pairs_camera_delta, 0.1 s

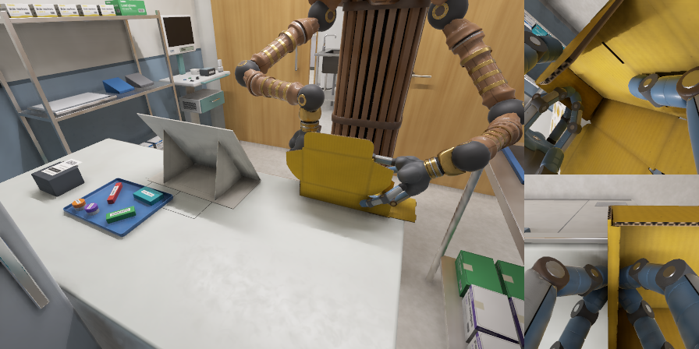R 163 5 956, 4 86 51, 32 48 -82, 8, tips 0 -14 176, 15 4 175, 5 13 175, -10 -5 173. L 351 46 869, -72 34 60, 55 81 20, 114, tips 0 37 179, 80 6 181, 0 -97 179, -81 3 178. Base. Camera 549, -4 -86 -52

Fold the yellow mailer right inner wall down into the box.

R: position x=+2 y=+21 z=+13 rotation rx=+0.2 ry=+0.1 rz=+0.3 grip=-8 thumb thumb_x=+0 thumb_y=+17 thumb_z=-10 index index_x=-26 index_y=-4 index_z=-17 middle middle_x=-5 middle_y=-23 middle_z=-15 ring ring_x=+20 ring_y=+5 ring_z=-13 | L: position x=+1 y=+8 z=+4 rotation rx=+1.8 ry=-1.3 rz=+1.8 grip=+12 thumb thumb_x=+0 thumb_y=+12 thumb_z=+2 index index_x=-5 index_y=-2 index_z=+0 middle middle_x=+0 middle_y=+0 middle_z=+0 ring ring_x=+10 ring_y=+0 ring_z=+0 | base forward=+0 left=+0 turn_left=+0.0
